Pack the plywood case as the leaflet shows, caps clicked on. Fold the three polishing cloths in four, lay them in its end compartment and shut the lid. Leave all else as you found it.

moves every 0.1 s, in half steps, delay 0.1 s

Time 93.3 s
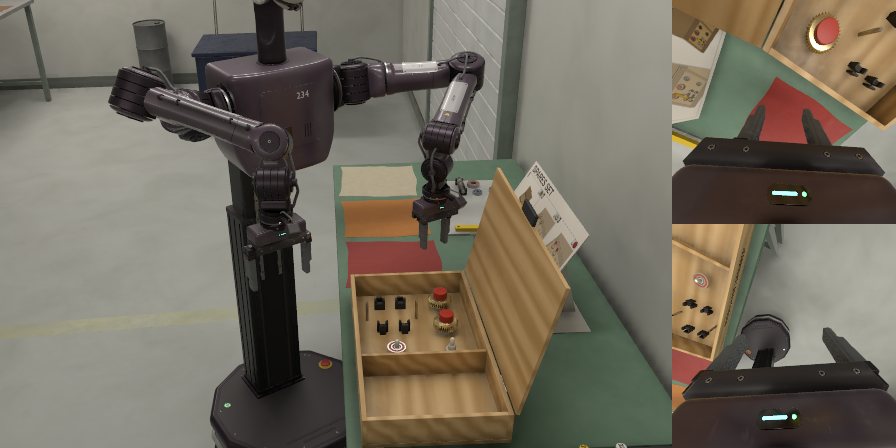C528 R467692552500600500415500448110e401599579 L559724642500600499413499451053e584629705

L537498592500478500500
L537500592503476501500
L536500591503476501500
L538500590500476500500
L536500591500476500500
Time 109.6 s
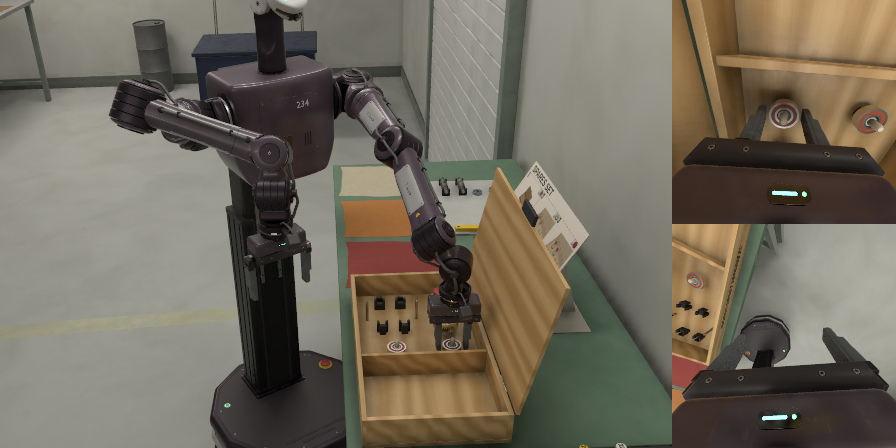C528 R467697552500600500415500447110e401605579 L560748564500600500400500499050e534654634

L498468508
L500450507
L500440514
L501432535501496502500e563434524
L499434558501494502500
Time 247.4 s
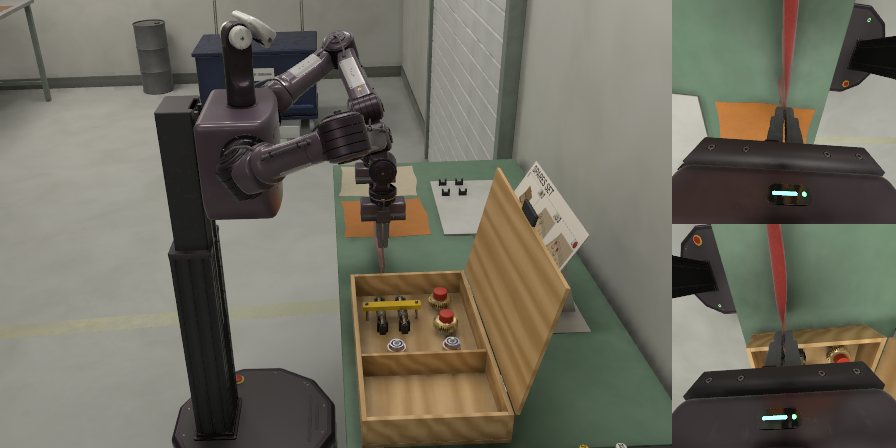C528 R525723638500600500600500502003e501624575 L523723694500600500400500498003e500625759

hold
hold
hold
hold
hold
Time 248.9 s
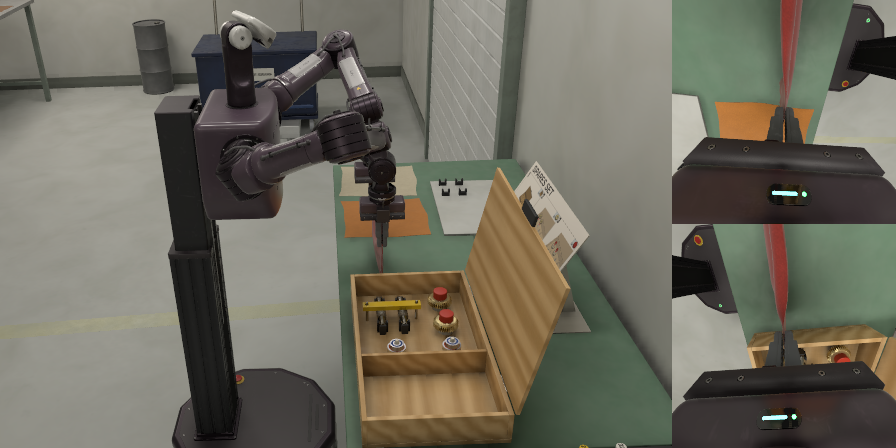C528 R525723638500600500600500502003e501624574 L523722694500600500400500498003e501625759

R512506500 L512508500
R520512502 L520512502
R527516502 L527516502
R533522500 L533522500
R536528501 L536528501499500498500
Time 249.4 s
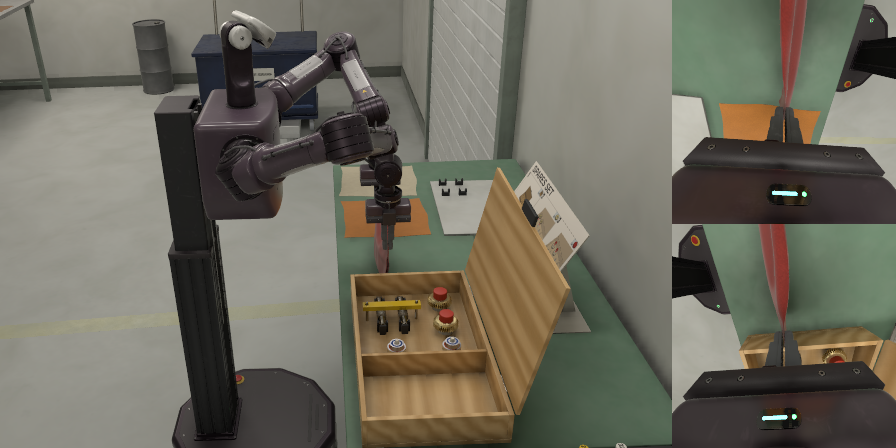C528 R529725639500600500600500502003e503625576 L528725694500600500400500497003e502627757

R538530500e518514522 L536530501e515514483
R536532501e518514522 L536532501e518514479
R534532502e518520522 L536532501e518518479
R532534501e518524522 L533534500e518522479
R533536500e518524522 L532534501
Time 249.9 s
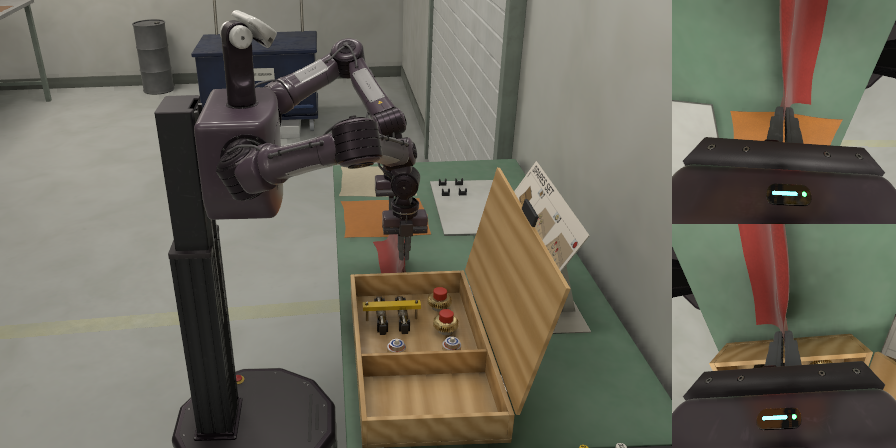C528 R540734639500600500600500502003e507630582 L539734694500600500400500497003e507631753

R533534500e518524522 L533534500
R533534500e518526522 L533536500
R533534500 L533534500
R532532501 L531532500
R529530501e515540516 L529530501
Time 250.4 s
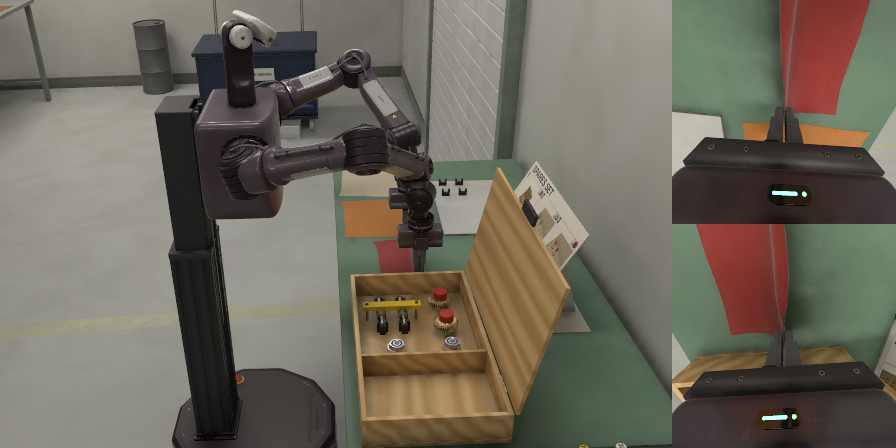C528 R550744639500600500600500502003e512636587 L549744694500600500400500498003e511637747

R523524499e512536511 L524524501
R519520500e510524515 L519518500
R514514500 L513514499
R509510499 L510510501
Le503514498
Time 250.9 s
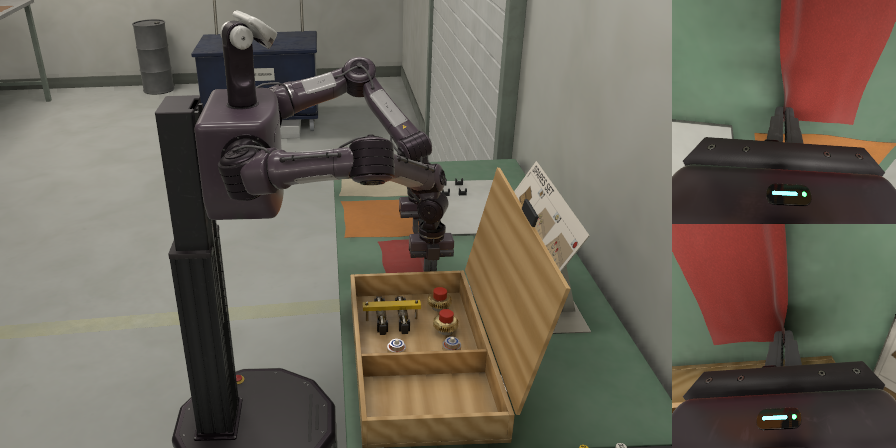C528 R557751639500600500600500502003e515643590 L555751694500600500400500498003e513642743

hold
hold
hold
R498500501500500500539 L497500499500500500539
hold
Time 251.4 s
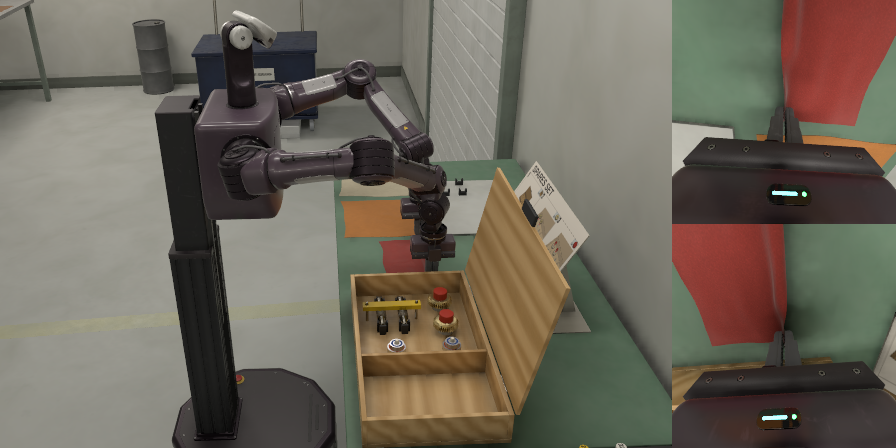C528 R558752639500600500600500502003e515644591 L556752695500600500400500497003e514643743

hold
R497498499
hold
hold
hold
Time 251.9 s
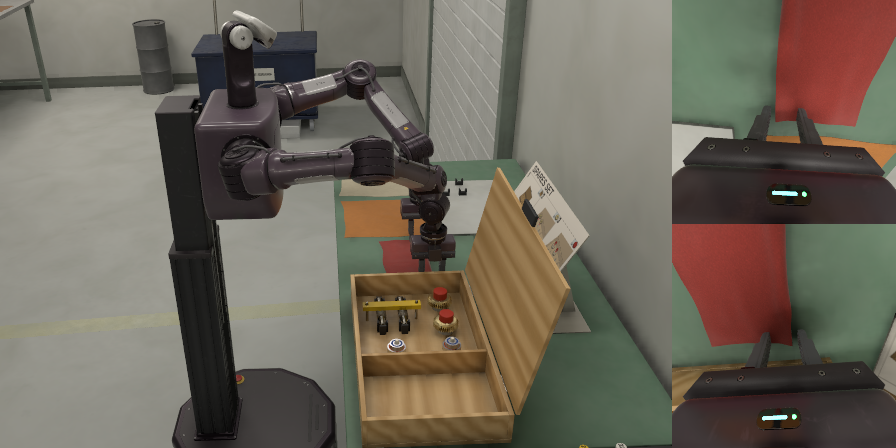C528 R558752639500600500600500502042e515644591 L556752694500600500400500498042e514644743

L498498501
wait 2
R497486499500500500510 L497484499
R497472499 L497470502
R496460505 L494456509
R493456511500504500500 L491450515
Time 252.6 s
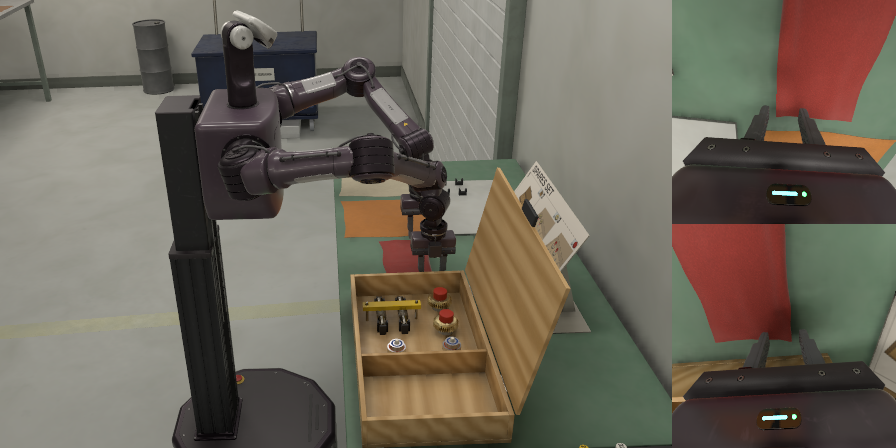C528 R558748639500600500600500502050e514642590 L556748695500600500400500497042e513642744

R489464516500518500500 L489460524
R487478520500530500500 L487476527
R488488522500534500500 L487484527
R488490522500534500500 L488486526
R488492522500534500500 L489486524
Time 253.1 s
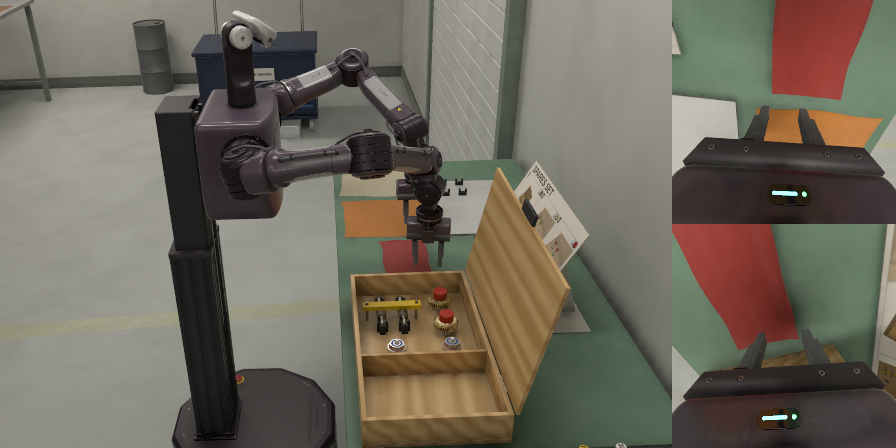C528 R555741645500600500598500480052e514640590 L553739702500600500400500497042e509637752

R487492520500534500500 L488488522
R487492517500532500500e504504510 L490488521
R487492517500532500500e504502514 L488488519
R489492516500534500500 L488488519
R489492516500534500500 L490490518
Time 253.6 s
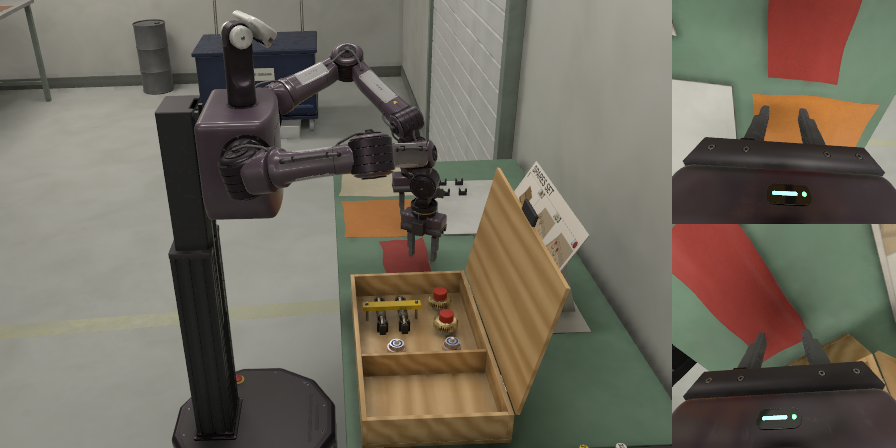C528 R552739650500600500586500449052e515641592 L551736708500600500400500498042e505634758

R489492516500534500500 L492490517e493490507
R489494516500534500500 L490488518
R489494516502534499500 L488488519
R489492516502532499500 L490490518
R489492516500532500500e502496515 L490490518
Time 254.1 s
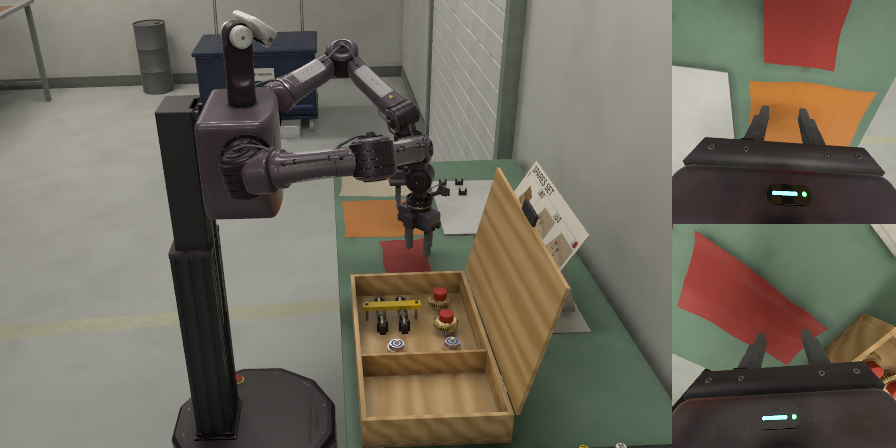C528 R550737655500600500565500424052e516643594 L548734713500600500400500497042e502632762

R489492516500534500500e501486521 L490488518
R489492516500534500500e502492518 L488488519
R489492516501534502500e503502512 L488488519
R490492518500534500500 L490488521501500502500
R490492518500534500500 L490488521
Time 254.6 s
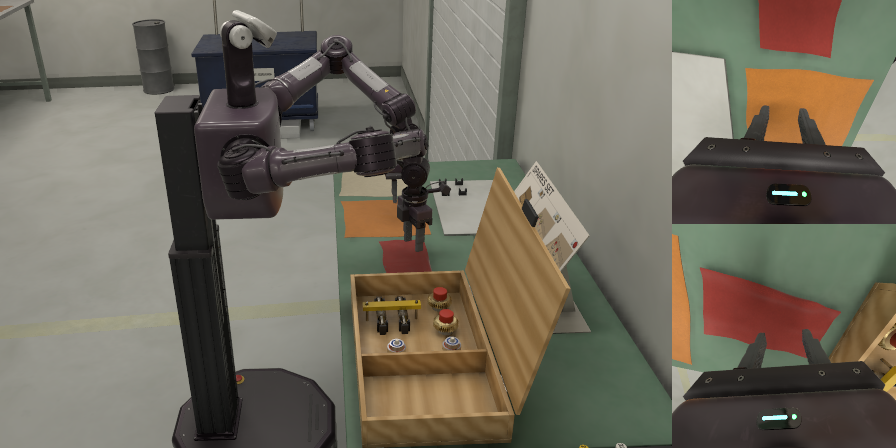C528 R547735660500600500537500407052e516641597 L546731719500600500400500498042e498631767

R488492519500532500500 L488488522
R486492519500528500500 L488486522
R486492519500524500500 L490486521
R488492515500520500500e501492516 L490488518
R491494513502516499500e498482515 L491492513
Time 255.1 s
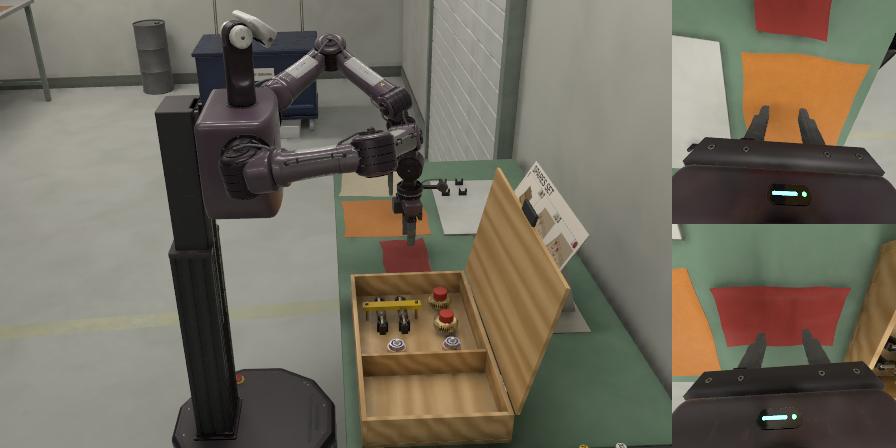C528 R544734666500600500510500400052e517643600 L544728725500600500400500497042e493630772

R494494509500510500500e499488513 L492492510
R495496503500506500500e500496507
hold
hold
hold
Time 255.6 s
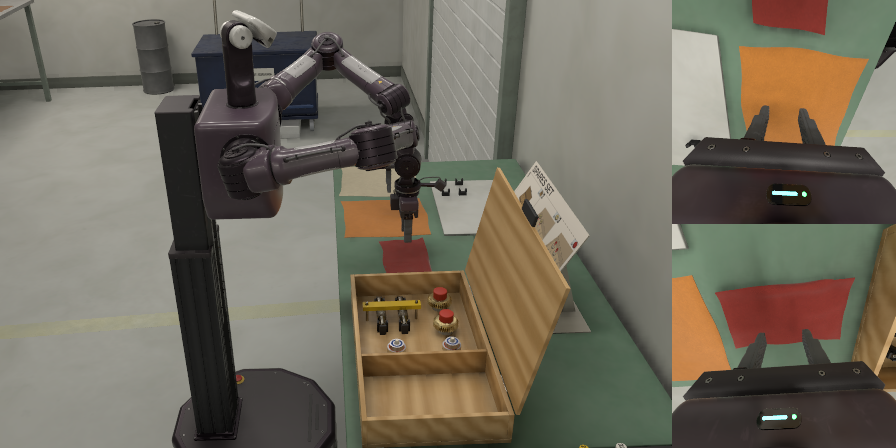C528 R544733668500600500502500400052e516640603 L543727727500600500400500498042e491630773

L497498499
hold
R497502499
R499508498
R498518497
R498526497
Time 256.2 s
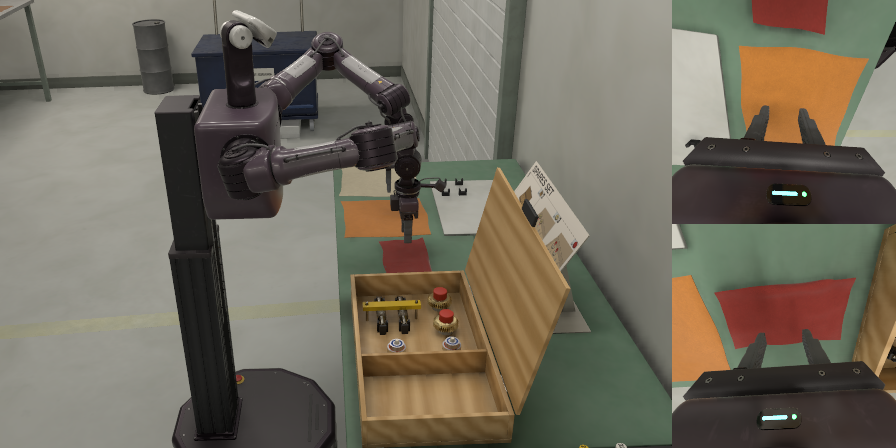C528 R544734668500600500502500400052e517641603 L542727727500600500400500498042e491630774

R499532498
R497540499
R496542498
R496540498
R498536497
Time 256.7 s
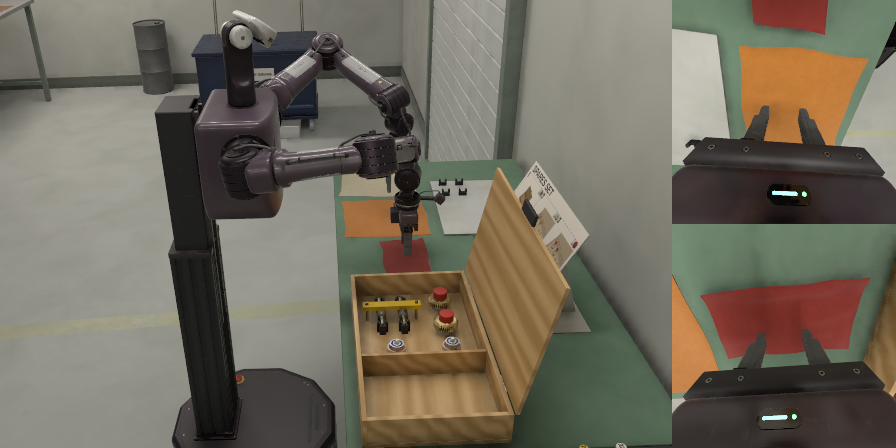C528 R544744668500600500502500400052e518647604 L543727727500600500400500498042e491630774

R498530497
R497522499e502508506
R499516498
R498508497
hold
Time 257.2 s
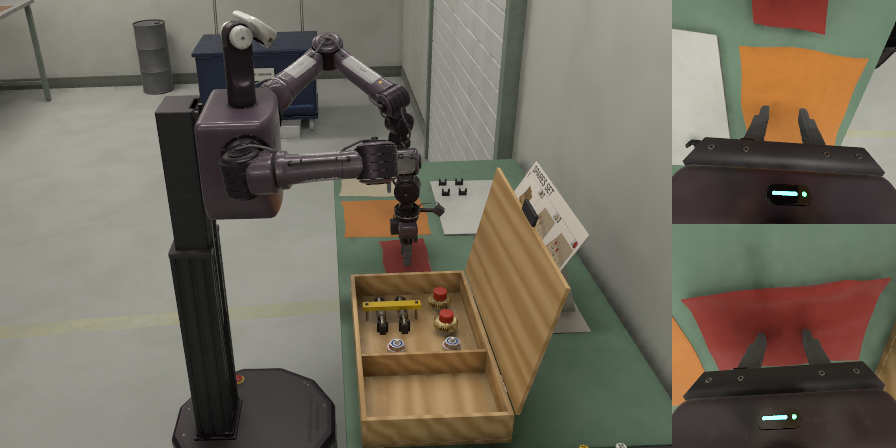C528 R544752667500600500502500400052e518651605 L543727727500600500400500498042e491630774

hold
R499498498
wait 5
R498500497
R499502498
R499504498
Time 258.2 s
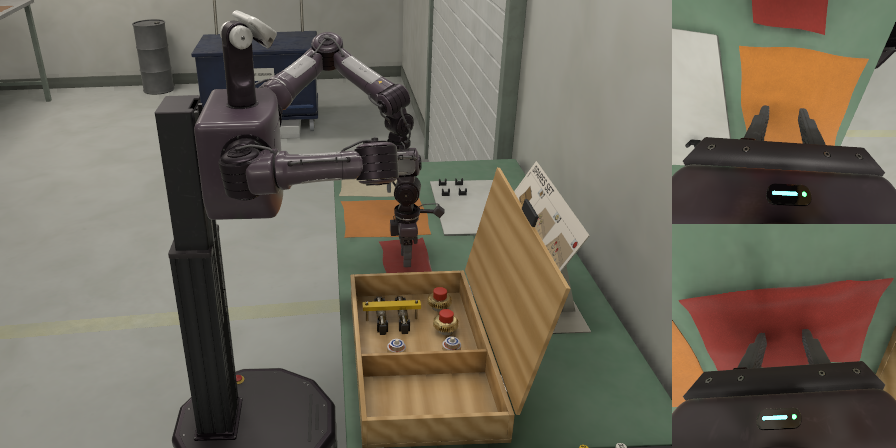C528 R544752667500600500502500400052e518651605 L543727727500600500400500498042e491630774

hold
R496502498
R496502498
R498502497
R499502498
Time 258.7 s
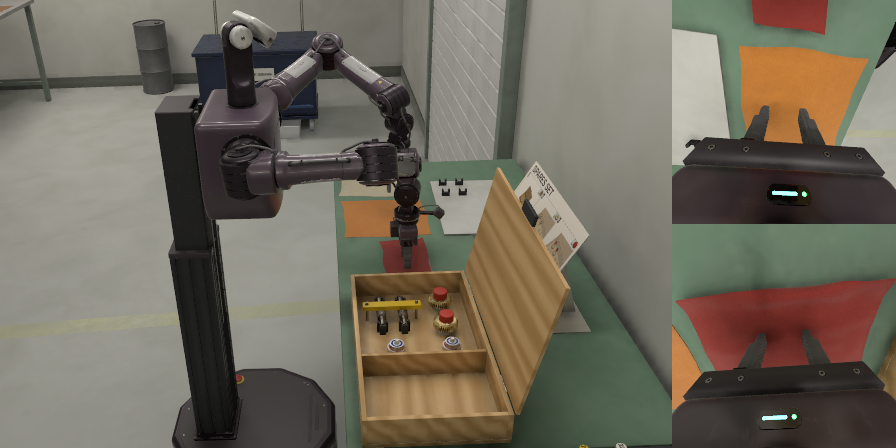C528 R543753667500600500502500400052e518652605 L543727727499600500400499498042e491630774

R499502498
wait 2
R496502498500500500497
R496504498
hold
R499504498500500500496
R499506498500500500508
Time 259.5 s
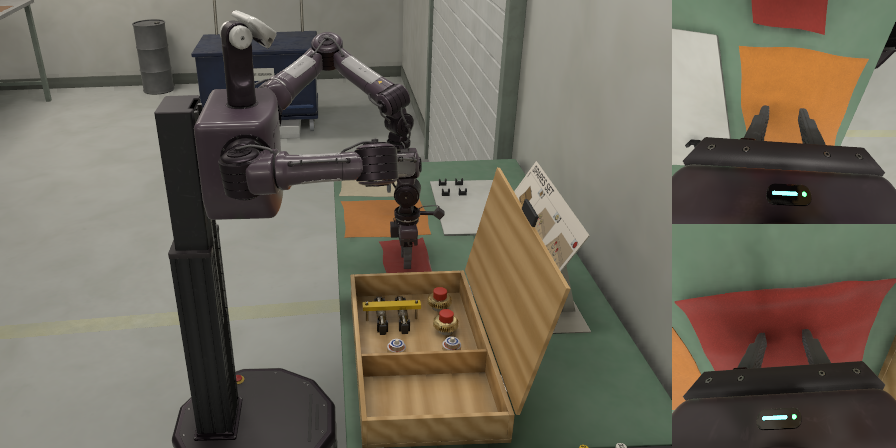C528 R544754667500600500502500400049e518652605 L542727727500600500400500498042e491630773

R496506498500500500497
hold
R496504498
R496504498500500500508
hold
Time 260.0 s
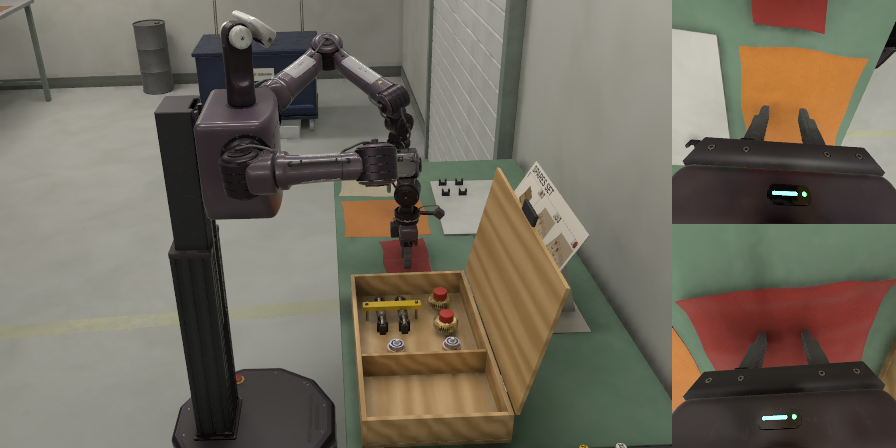C528 R544754667500600500502500400049e518652605 L543727727499600500400499498042e491630773

R496506498501500502497
hold
hold
hold
hold
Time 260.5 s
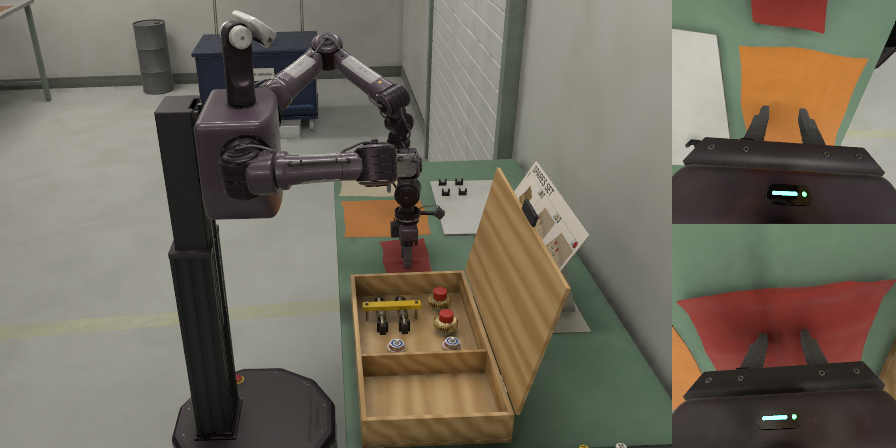C528 R544754668500600500502500400043e518652605 L542727727500600500400500498042e491630773

R498506497500500500497
hold
R496504498500500500497
hold
R496506498500500500497
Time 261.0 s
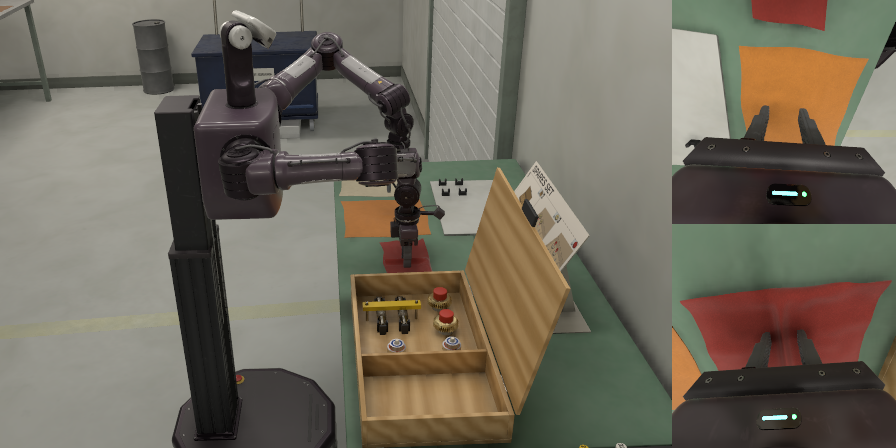C528 R544754667500600500502500400038e518652605 L542727727500600500400500498042e491630773

hold
R496506498500500500497
hold
R496506498500500500497
hold
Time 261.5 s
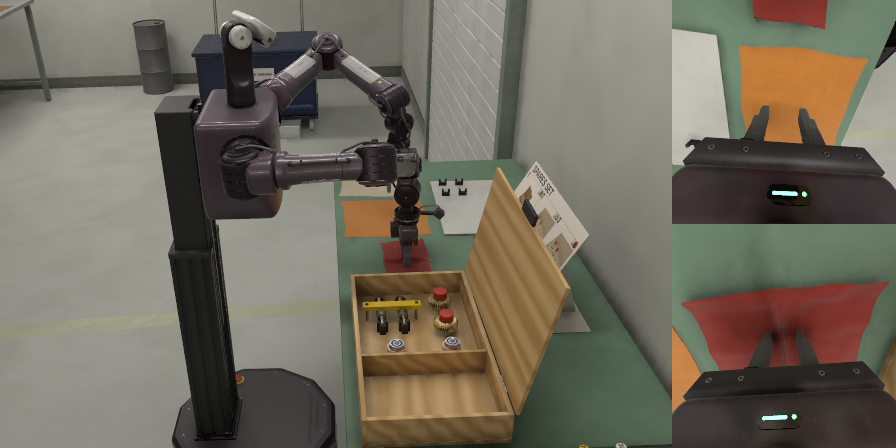C528 R544754668500600500502500400030e518652605 L542727727500600500400500498042e491630773

R496506498501500502497
hold
R498506497500500500497
hold
R496506498500500500497
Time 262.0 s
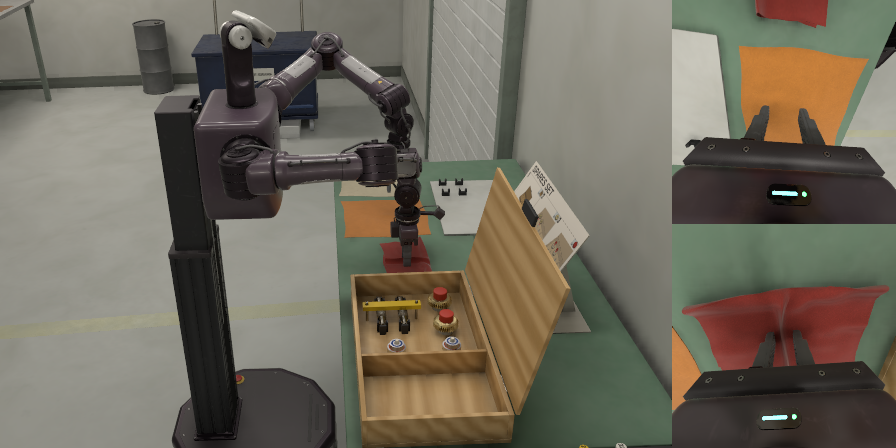C528 R544754667500600500502500400026e518652605 L542727727500600500400500498042e491630773

hold
R496506498500500500497
hold
R496506498500500500497
hold
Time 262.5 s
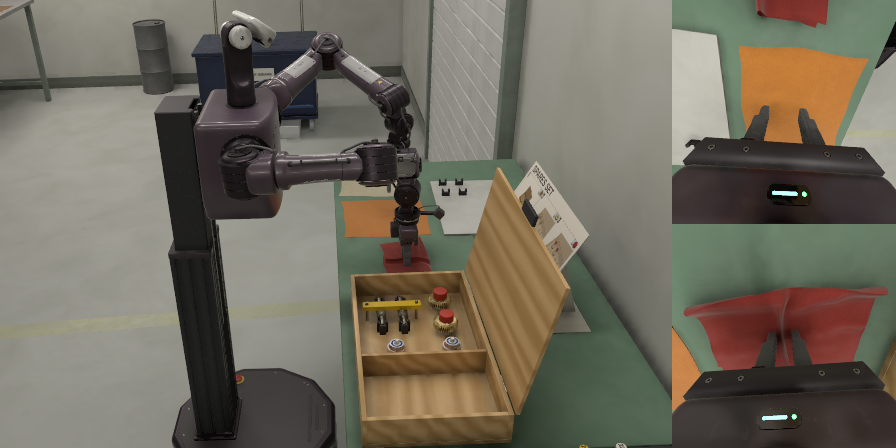C528 R544754667500600500502500400019e518652605 L542727727500600500400500497042e491630773

R496506498501500502497
hold
R496506498500500500497
hold
R496506498500498500497
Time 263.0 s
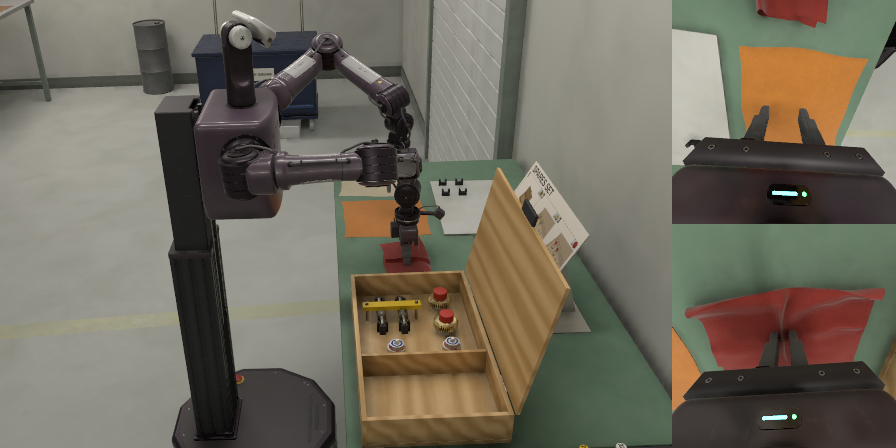C528 R544754667500600500502500400014e518652605 L542727727500600500400500498042e491630773

hold
R496506498500500500497
hold
R496506498501500502497
hold
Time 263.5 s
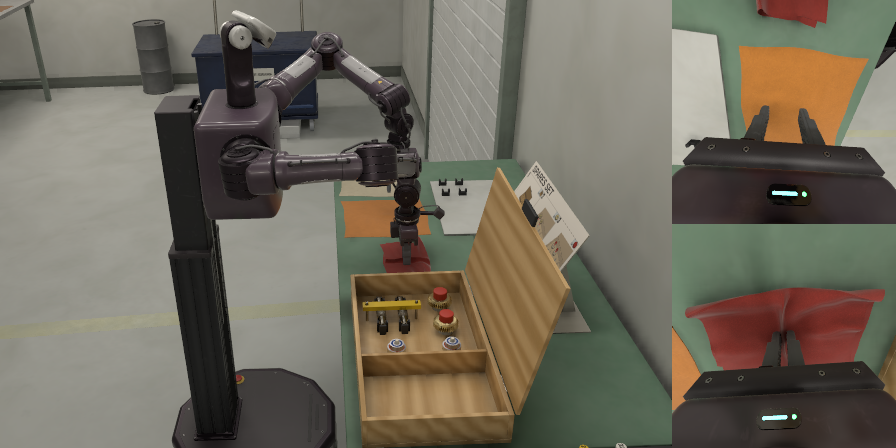C528 R544754667500600500503500400003e518652605 L542727727500600500400500497042e491630773

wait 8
R496508498
hold
R496506498
hold
hold
hold
hold
hold
hold
R496502498
R496496498
R496490498
R498482497
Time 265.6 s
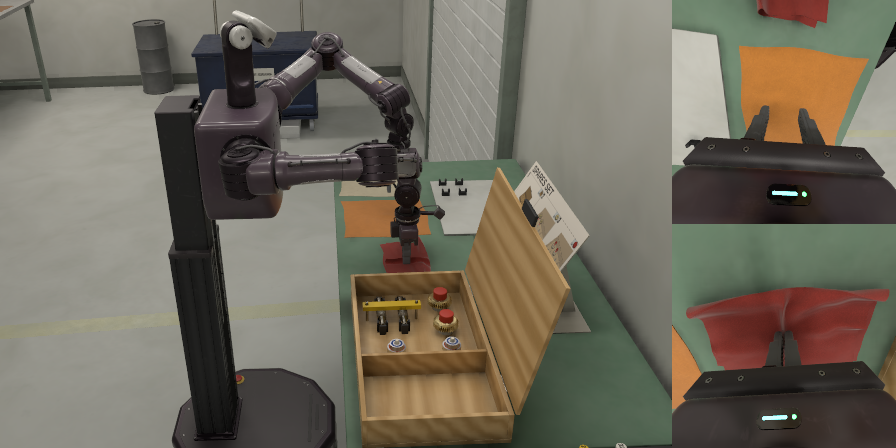C528 R544753667499600500503500400003e518652605 L543727727499600500400499498042e491630773

R498476497
R498474497
R499476498
R497482499
R497486499
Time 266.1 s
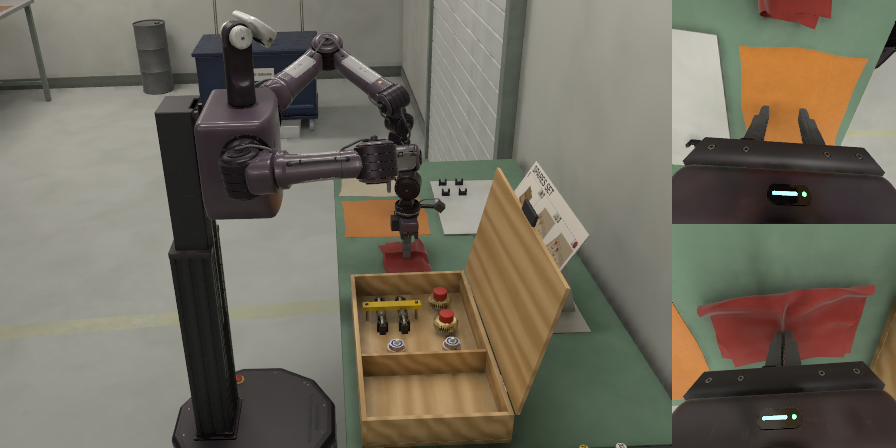C528 R544748667500600500503500400003e518649604 L543727727500600500400500498042e491630774

R499490498
R499494498499500498500
hold
hold
hold
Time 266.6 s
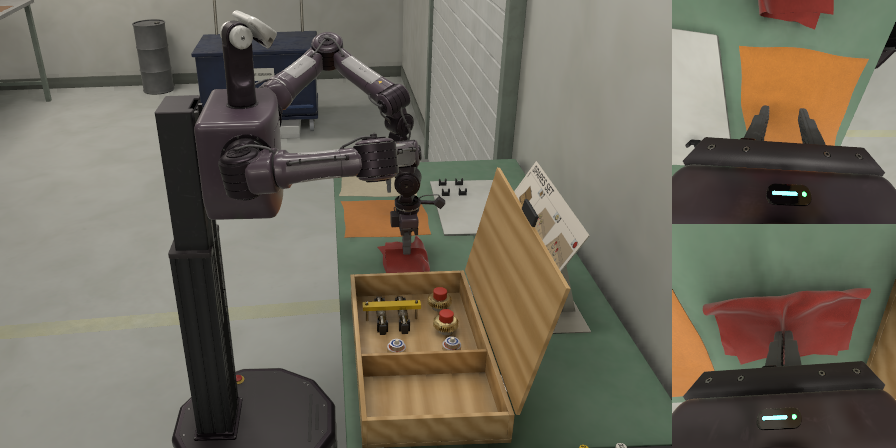C528 R544746667500600500503500400003e518648604 L543727727500600500400500497042e491630774

R496504498
R496510498
R498516497
R499520498
R497520499
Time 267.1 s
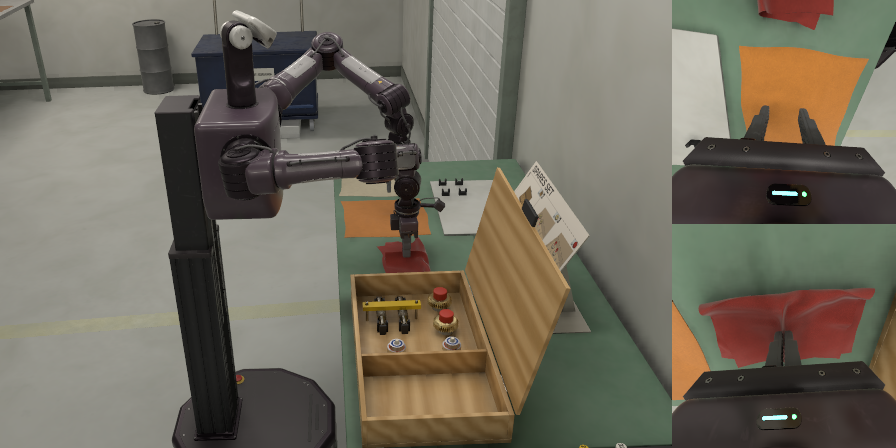C528 R544748667500600500503500400003e518649604 L543727727500600500400500498042e491630774

R499518498
R499514498
R497510499
hold
R498500497
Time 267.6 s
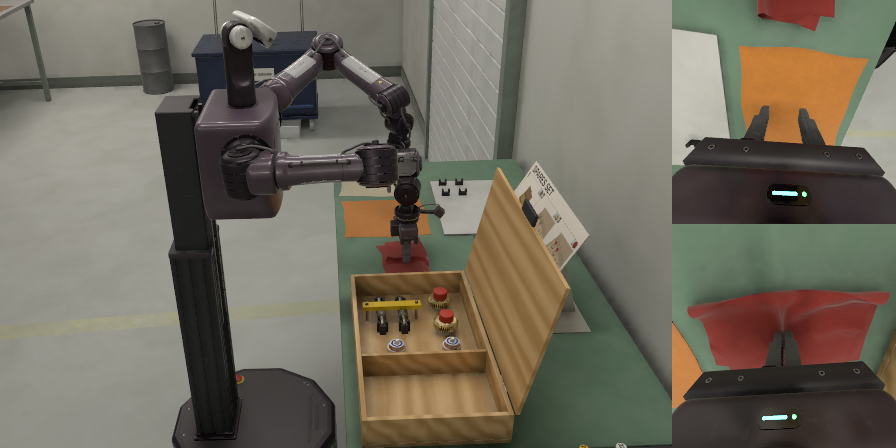C528 R544753668500600500503500400003e518652605 L543727727500600500400500498042e491630774

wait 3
R497500499
R497504499
R498506497
R498504497
R498506497
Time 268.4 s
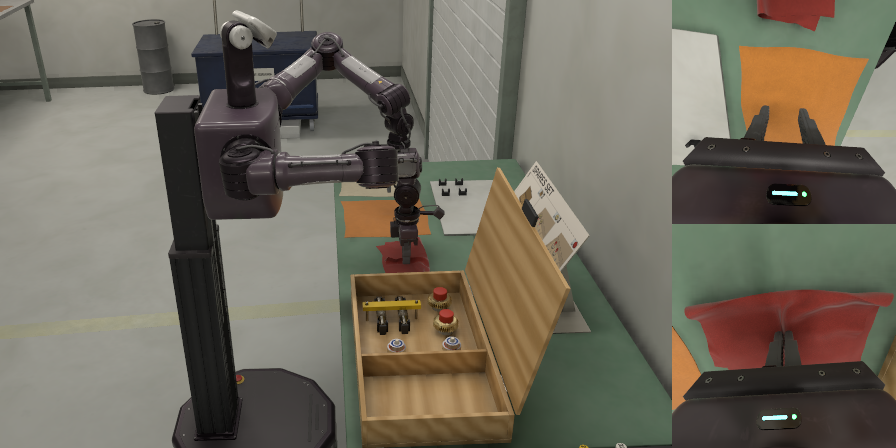C528 R544753667500600500503500400003e518653605 L543727727500600500400500498042e491630774

hold
hold
R498504497
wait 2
R498504497500500500540
R498504497500500500540
R498504497500500500540
R498504497500500500540
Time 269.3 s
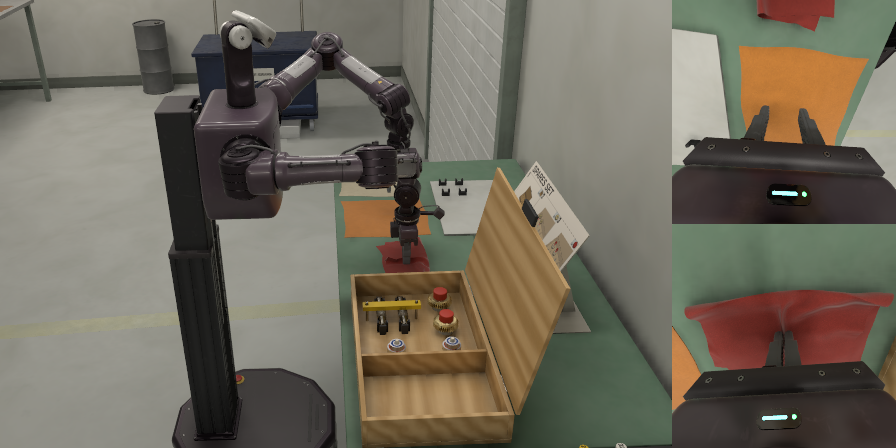C528 R544754667500600500503500400003e518653605 L542727727500600500400500498042e491630773

R498504497500500500540
R498504497500500500540
R498504497500500500531
hold
R497504499
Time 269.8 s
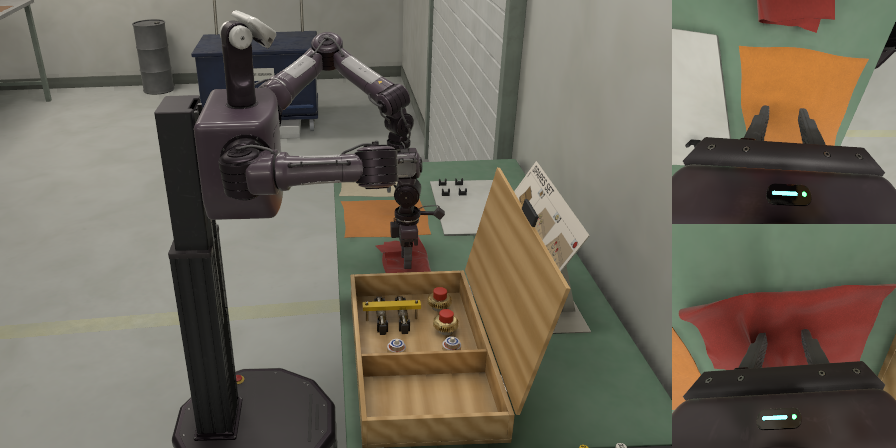C528 R544754667500600500503500400057e518653605 L542727727500600500400500498042e491630773

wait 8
R497502499
hold
R497504499
hold
hold
hold
hold
hold
hold
R497500499500500500540
R498498501500500500540
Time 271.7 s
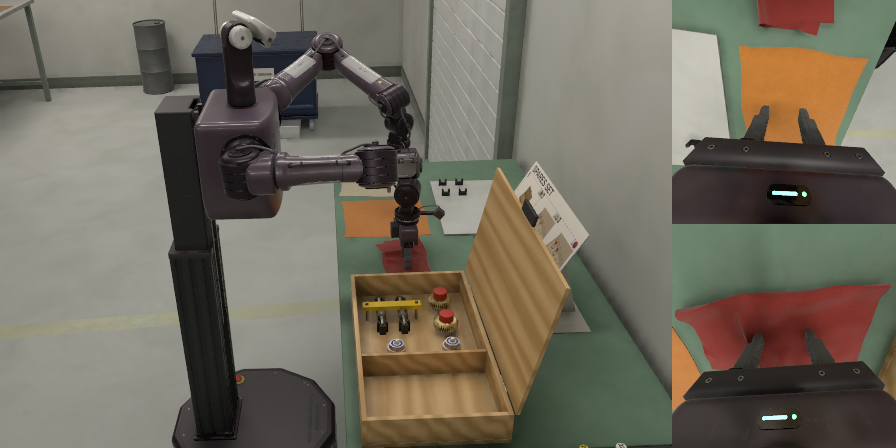C528 R544753667500600500503500400060e518653605 L542727727500600500400500498042e491630773

R499496503500500500540
R498494501500500500540
R497494499500500500538
hold
hold
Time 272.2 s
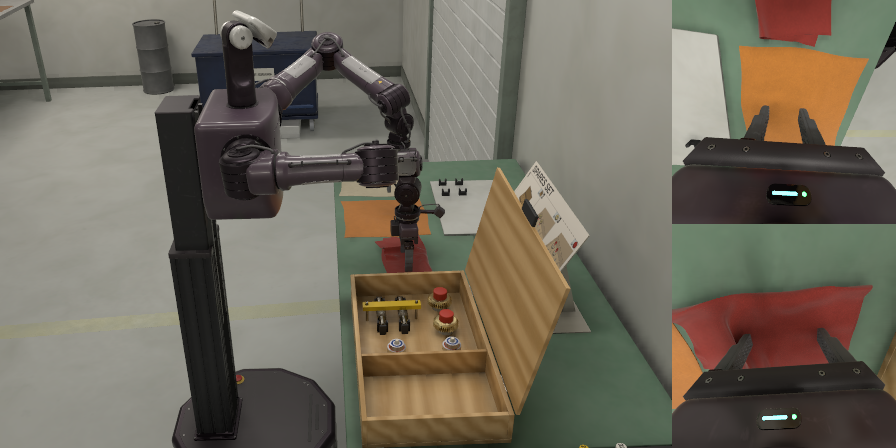C528 R544753668500600500503500400102e518653606 L543727727500600500400500498042e491630774

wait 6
R499494498500500500506
R499488498
R499482498
R497480499
R499478506
